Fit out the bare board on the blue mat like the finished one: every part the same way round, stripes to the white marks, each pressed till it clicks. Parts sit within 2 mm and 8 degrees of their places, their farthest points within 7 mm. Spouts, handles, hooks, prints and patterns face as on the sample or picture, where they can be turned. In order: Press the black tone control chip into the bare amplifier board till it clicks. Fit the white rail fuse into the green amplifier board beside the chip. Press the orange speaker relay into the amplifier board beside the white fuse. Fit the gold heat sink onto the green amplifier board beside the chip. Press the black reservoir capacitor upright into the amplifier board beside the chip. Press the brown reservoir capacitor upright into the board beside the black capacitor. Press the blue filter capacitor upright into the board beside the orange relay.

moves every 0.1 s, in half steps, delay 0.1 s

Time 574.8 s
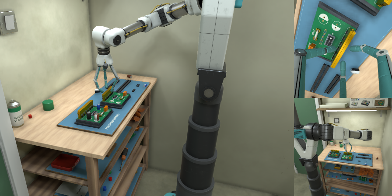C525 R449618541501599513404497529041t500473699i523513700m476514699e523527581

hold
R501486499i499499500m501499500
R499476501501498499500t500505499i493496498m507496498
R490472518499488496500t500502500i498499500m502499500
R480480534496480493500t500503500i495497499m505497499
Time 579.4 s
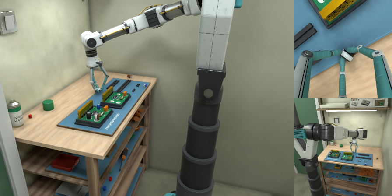C525 R434630566514599503403515482015t500490698i516507699m487505698e511528572

R503478497t500504499m514499496
hold
hold
Ri483494494m515500496
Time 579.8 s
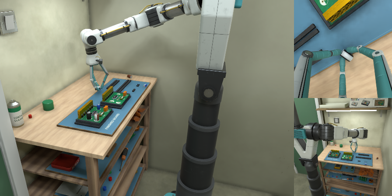C525 R434627566514599503403515482015t500490698i516507699m488505699e512527573

hold
hold
R501498499500472503500
R504498499499442504500t500502499i482494494
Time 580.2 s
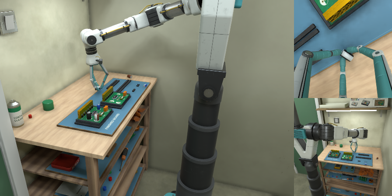C525 R434627566514599503403514479015t500490698i516507699m488506699e512527573

R506500500499420504500
R506498500497414503500e511490511
R504500499499414501500
R504498499501414501500i481494494
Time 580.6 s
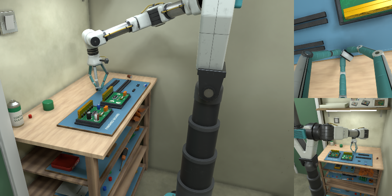C525 R434627567510599507420512441015t500490697i516507699m488506699e514526575

R507502499503414500500t501501500
R507504499503414500500
R506508500503422497500t501501500
R506514500503434497500i481495493e503498503
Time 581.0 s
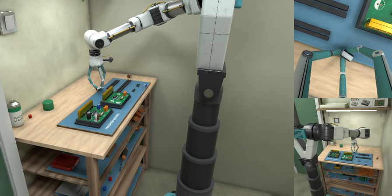C525 R435628568504599512465513407015t500489698i516507699m488506699e517525577

R504516499501458499500
R501514499
R501510499t501501500
Rt501501500
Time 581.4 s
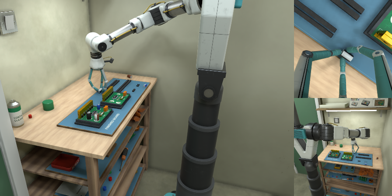C525 R435631568503599514483514402015t500489698i516508699m488506699e517525577

Rt500506498i484492495m512494496
R501498496
Ri484493495
Rm512496496
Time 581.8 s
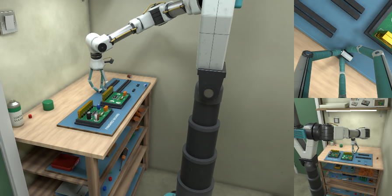C525 R435631568503599513483514402015t500489698i516507699m488504699e517525577

Rt500503499i492497498m506498498
R501496499t500501500i500500501m500501500
Rt500499500i501500500m499501500
R501494499t500498500i501501500m499501500
Rt500497500i501501499m498501500
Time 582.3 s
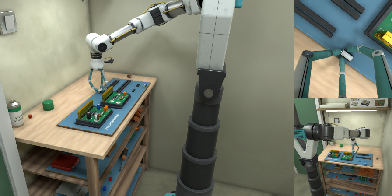C525 R435631568503599513483514402018t500488698i518507700m486505699e517525577

Rt500497500i502501499m498502500
Rt500490500i506505499m493506500
Rt500488501i506505500m492507501
Ri503504500
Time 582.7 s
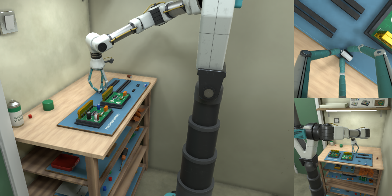C525 R435631568503599513483514402025t500483698i520509699m483507699e517525577

Rt500495501
R501496496504500499500t500502500i498500500m503499500
R500496492516502496500t500502500i498499500m503499499
R497494486530506491500t500507498i491495498m510495497
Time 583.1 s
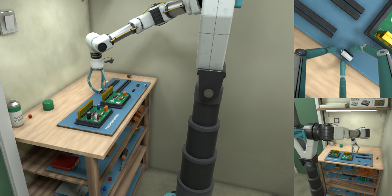C525 R435631568503599514483514403039t500474699i523513699m478512700e517525577

R495494480541508488500t500502500i497499500m501500500
R495496477545510487500t500505499i494497499m506497499
R496498479547510488500t500498501i502502501m496502501
R496498482547512488500i502501501m497502501
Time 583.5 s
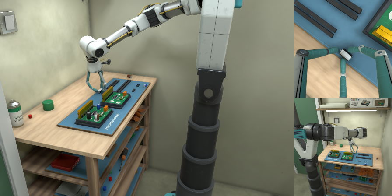C525 R435630567511593536480538410026t500480698i517510698m484509698e505527568

R496502482545512487500m496502501
R496502482545512487500
R495506480545510487500e437534400
R497506480545510487500
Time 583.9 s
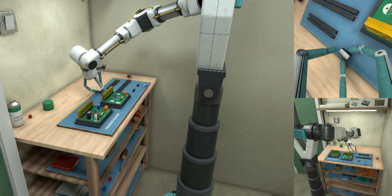C525 R434630566520581556478559422032t500477699i519511699m481511699e497531557

R496508482545510487500
R497508483544510488500
R499506487531506492500
R500502492
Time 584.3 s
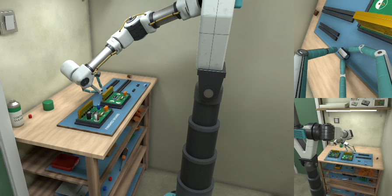C525 R434631564530559575479581445032t500477699i519510699m480510699e487541533

Rm500503501
Ri501502501
hold
Ri501503500
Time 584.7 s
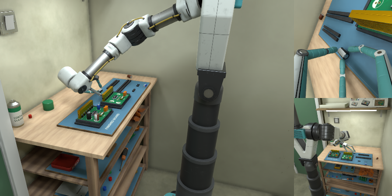C525 R434630563531555577480583449032t500477699i519510700m480510700e487542531

Rt500505500i495499500m505499500
R503500500t500510500
R501502501t500505500m505499500
R501502501t500504500i495498500m505498500
Rt500499500i499500500m501500500
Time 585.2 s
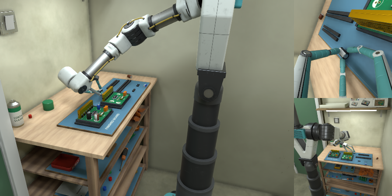C525 R434631564531555577480583448021t500485699i516508700m484508699e487542531

R503502500t500506498i491496497m508497497
Rt500512496i484493494m515493494
R503500500t500517494i478490491m521490491
hold
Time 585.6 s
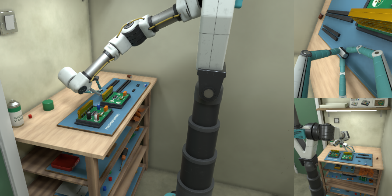C525 R434631564531555577480583448017t500486698i514506699m486506699e487542531

Rt500514495m520491492
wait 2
R501492499
R501484499
R501474499
R503466497
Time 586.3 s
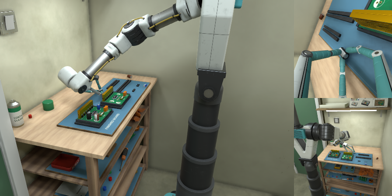C525 R434629564531555577480583448013t500492696i514506699m486506698e487541532

R503462497t500508498i477491491m522491492
R503462497
R501472499
Ri477492491m522492491
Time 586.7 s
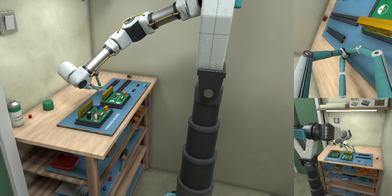C525 R434624564531556577480583448013t500491697i514506699m486506699e487538537

hold
hold
R517486506477498502500i476493491m523493491e520466564
R535474513453496506500e552440628
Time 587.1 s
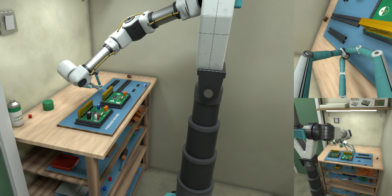C525 R434623564531556577480583448013t500492697i514506699m486506699e487537537

R550466526433494512500e588424674
R562472529422492514500t500507498i477494492m522494492e619432674
R563476531416492517500
R562480529415490518500
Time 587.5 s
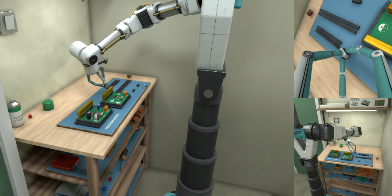C525 R443621567523586546478550416013t500492697i514507699m486506699e505524569

R562486529416488520500t500506498i476494491m523495492
R562490529418488521500
R562492532418486524500
R560494531419486526500i476494491
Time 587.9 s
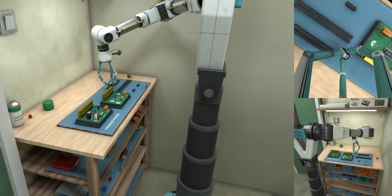C525 R453621570510599500482502402013t500492697i514507699m487507699e531519587

R558502531425488526500t500505498
R550508526432490524500i476495491
R534516518453494518500m523495491
R517518509t500504499
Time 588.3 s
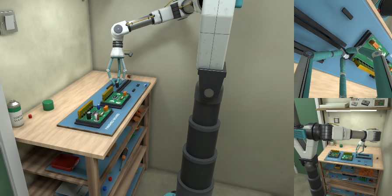C525 R460622572499593463490463407013t500492697i514507699m486507699e545519591

R506514500m524495491
hold
hold
hold
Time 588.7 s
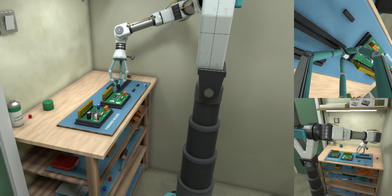C525 R461624572497590457492457410013t500492697i514507699m486507699e547521591

Rt500503499i475495491m524496491
R503500497500498500500
R503502497500496500500
R501506499e486502497
R501506499
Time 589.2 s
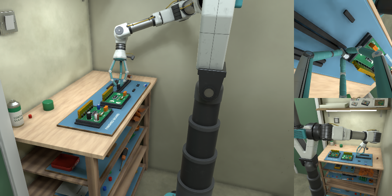C525 R461625572498590457493457410014t500492697i514507699m486508699e546521591

R501506499t500502499m525496491
R503504497
R501504496
R500504497
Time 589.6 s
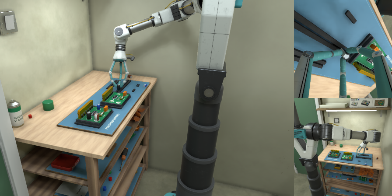C525 R461626573498590457493457410014t500492697i514507699m487508699e546521591

R500504497
hold
Rt500502500
hold
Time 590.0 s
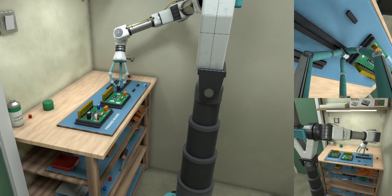C525 R461627573498590457493457410014t500492697i514507699m487508699e545521591

hold
R501496496t500501500i487498496m513498496
Rt500500499i500500501m500500501
R503494497t500499500i501501500m499501500
Rt500498500i501501500m499501500
R501494499t500497500i501501499m499501499
R500492497t500497500i502501500m498501500
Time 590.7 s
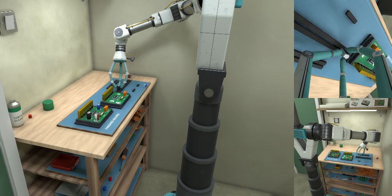C525 R461627573498590457493457410018t500491697i516508700m484509699e546521591

R500486497t500492501i504503500m496503500
R501480496t500492501i503502500m497502500
R503470497t500493502i501501500m499501500
R503464497t500496501
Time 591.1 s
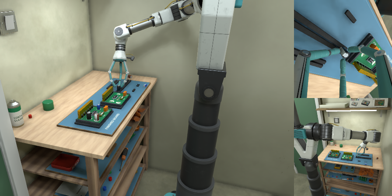C525 R461625572498590457493457410029t500482698i520511699m481511699e546520591

R501472499
hold
Rt500499500
hold
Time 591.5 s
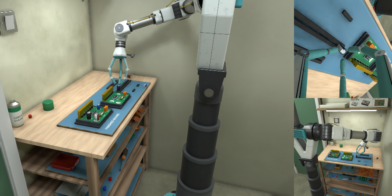C525 R461621573498590457493457410030t500479699i519511699m481511699e547519592

R501496496
hold
R503494494506496500500
R502492490520488503500
R500490486530480505500
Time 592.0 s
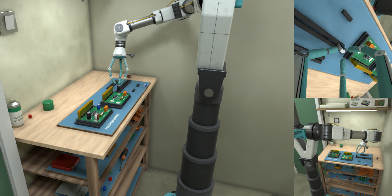C525 R461621572498591458494458410031t500478699i519511699m481511699e547519592

R500488483537476506500
R499486482537474506500
R500488483538472505500
R500488483537472503500
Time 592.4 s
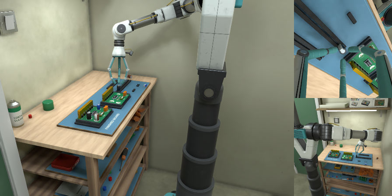C525 R461620572500597475507476403031t500478699i519511699m481511699e548517592

R499488482538472502500
R499490484531478500500e484494498
R500492489520486500500e487496498
hold
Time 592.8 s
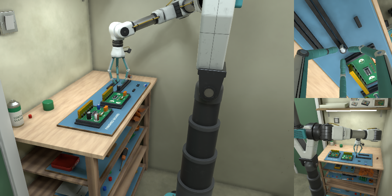C525 R461619570500600497523497403031t500478699i519511699m481511699e546517592

hold
hold
hold
R503506497
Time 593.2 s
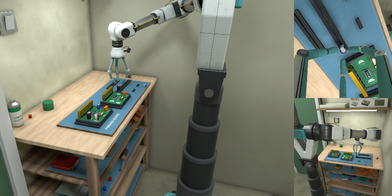C525 R461618570500600500526500403031t500478699i519511699m481511699e546517592

R503514497
R503530497
R501538496500498500500
R501534496
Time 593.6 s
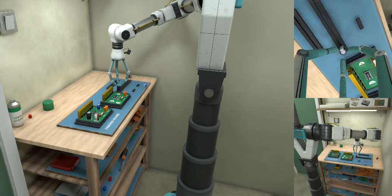C525 R461622570500600500526500403031t500478699i519511699m481511699e545518591

R501524499
hold
hold
hold
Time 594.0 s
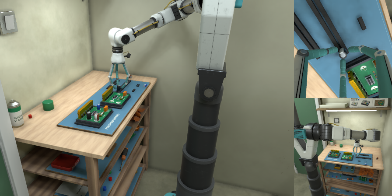C525 R461626570501600500527500404031t500478699i519511699m481511699e544520591

hold
Rt500505500i495498500m504498500
Rt500511500i490495500m509495500
Rt500503500i498499500m501499500
Rt500505499i493496498m507496498
Rt500509496i487492494m514492494
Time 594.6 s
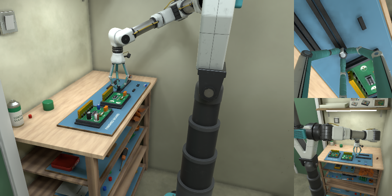C525 R461626570500600500527500404019t500485700i514508700m486508700e544520591

Rt500517494i479488491m522488491
R501494496
R501486496t500514495
R501476496
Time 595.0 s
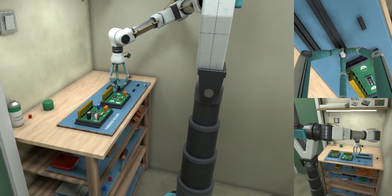C525 R461626570500600500527500404015t500487698i512507699m488507699e544520591

R500468497m520488492
R500464497
R501462499
R501468499
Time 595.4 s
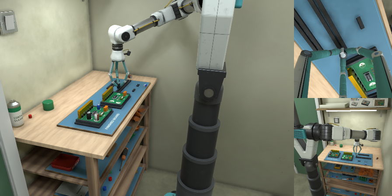C525 R461622570500600500527500404015t500487698i512507699m488507699e545518591

hold
hold
hold
hold
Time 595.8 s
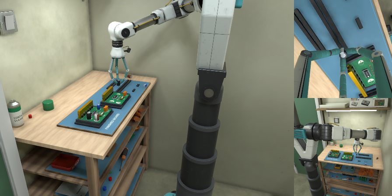C525 R461618570500600500527500404015t500487698i512507699m488507699e546517592

R502474493t500521492i470483486m530483486
R500454483t500526489i465480481m535480481
R497440453i464480481m536480481
R493446418499498499500t500526489
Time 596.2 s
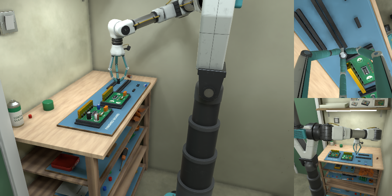C525 R461613568500600500527500404014t500488698i512507698m488507698e546515592

R488460389e461496491
R485476372497498500500e451504486
R485490367497496500500e439508481
R487500365496496499500e438520476
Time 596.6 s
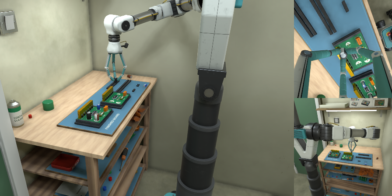C525 R459608548500600499528499404014t500488698i512507698m488507698e538516590

R486514374e437526472
R490530390
R494544425499498499500
R498552460
